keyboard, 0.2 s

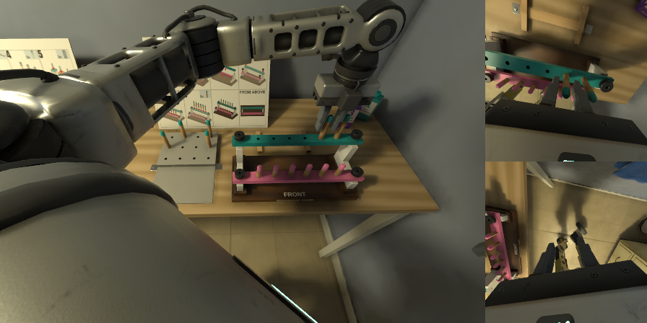R 334 262 32, 0 100 0, 42 0 -91, 42. L 210 308 350, 0 100 1, 100 0 2, 27. Base. Head 37 53. Camera 493, 0 79 61, 100 0 0

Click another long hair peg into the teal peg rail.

L> a1 r20
